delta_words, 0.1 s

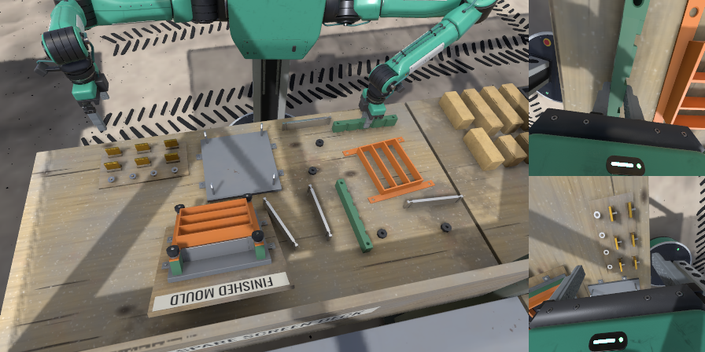R -443 675 645, 0 100 0, -19 0 98, 110. L 394 918 832, 0 100 1, 16 1 -99, 22. Base. Camera 953, 1 84 54, 100 -1 0

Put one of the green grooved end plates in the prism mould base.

R up 1 away 1 tipaway 0 L left 5 up 34 near 3 cw 1 close 22 B500500500
